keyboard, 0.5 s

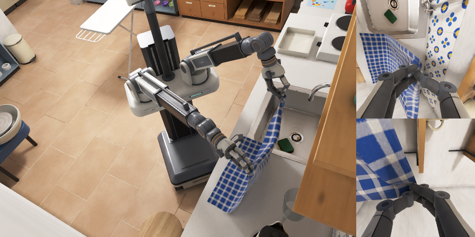R 94 951 471, 58 1 -81, 2 -100 -1, 0, tips 0 1 141, 12 -3 144, -12 2 146. L 279 949 810, 30 88 -38, 78 -45 -44, 0, tips 0 5 144, 12 -4 146, -12 -3 147. Camera 2336, -14 78 61, 98 17 0

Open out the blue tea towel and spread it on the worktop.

R> d9 f8 s5 k1 l1 L> d9 f7 s5 i3 q1 j4
